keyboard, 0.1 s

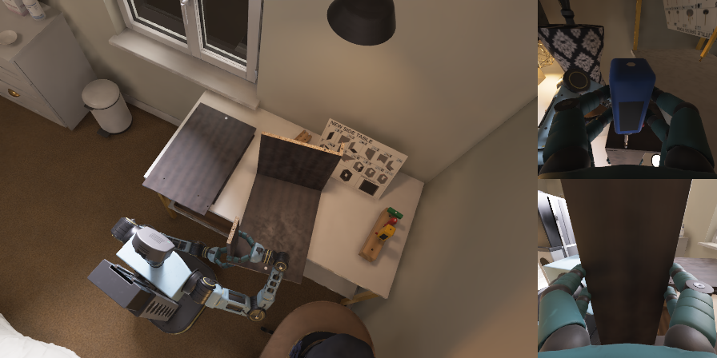R -26 1542 352, -95 0 30, 30 0 95, 103, tips 19 -59 131, 19 60 132, -19 60 132, -19 -59 131. L -41 1884 355, 92 -26 -29, 31 3 95, 34, tips 19 27 131, 19 -24 129, -19 -24 129, -19 27 132. Base. Camera 2448, 7 91 40, 100 -8 0

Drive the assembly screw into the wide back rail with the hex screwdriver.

R> x15 L> x15
